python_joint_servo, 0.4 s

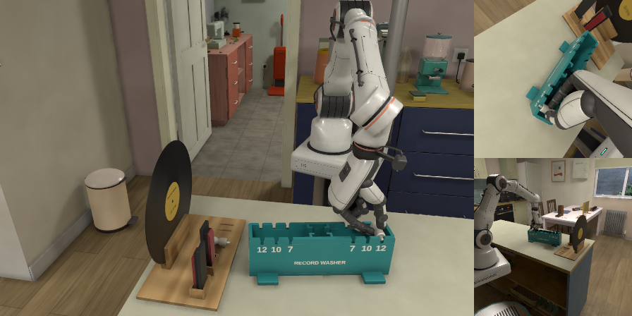R joints -24 27 88 -26 83 62, 569 268 961, -35 46 -82, 35 -74 -57, 0, tips 21 52 177, 23 80 179, 9 62 95, -14 59 84, -31 58 77. Torso joints 511. Base. Camera 1361 368 1491, -78 -47 -43, -51 86 -2
arm.servo_j([-0.420, 0.478, 1.544, -0.462, 1.441, 1.079])
arm.gripper.move(0.000)
arm.move_thumb(0.021, 0.052, 0.177)
arm.move_index(0.023, 0.080, 0.179)
arm.move_middle(0.009, 0.062, 0.095)
arm.move_ring(-0.014, 0.059, 0.084)
arm.move_little(-0.031, 0.058, 0.077)
torso.move(0.511)
base.move(0.000, 0.000, 0.000)

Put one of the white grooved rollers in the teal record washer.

arm.servo_j([-0.420, 0.483, 1.549, -0.458, 1.427, 1.086])
arm.move_thumb(0.022, 0.051, 0.177)
arm.move_index(0.023, 0.081, 0.179)
arm.move_middle(0.009, 0.062, 0.094)
arm.move_little(-0.030, 0.058, 0.077)
